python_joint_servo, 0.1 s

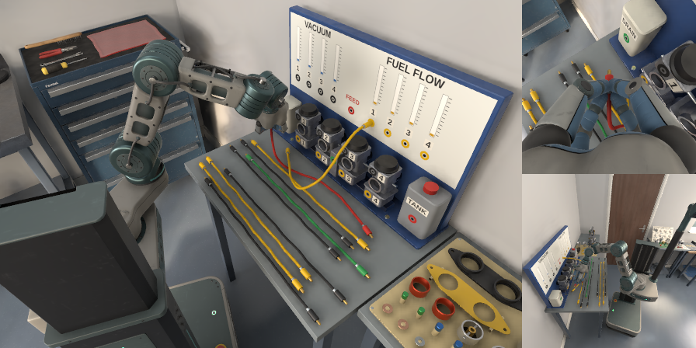R joints 40 69 21 100 -58 45 89, 288 -508 153, 59 -14 -80, -72 -54 -43, 6, tips 0 -8 159, 10 0 160, 0 16 156, -16 0 157. Torso joints 548. Base. Camera -591 -283 800, 70 -14 -70, -26 -96 -7
arm.servo_j([0.691, 1.196, 0.372, 1.743, -1.013, 0.783, 1.548])
arm.gripper.move(0.006)
arm.move_thumb(0.000, -0.008, 0.159)
arm.move_index(0.010, 0.000, 0.160)
arm.move_middle(0.000, 0.016, 0.156)
arm.move_ring(-0.016, 0.000, 0.157)
torso.move(0.548)
base.move(0.000, 0.000, 0.000)

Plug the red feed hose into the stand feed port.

arm.servo_j([0.701, 1.225, 0.310, 1.747, -0.971, 0.783, 1.628])
arm.gripper.move(0.000)
arm.move_thumb(0.000, 0.001, 0.155)
arm.move_index(-0.003, 0.000, 0.153)
arm.move_middle(0.000, 0.010, 0.153)
arm.move_ring(-0.009, 0.000, 0.154)
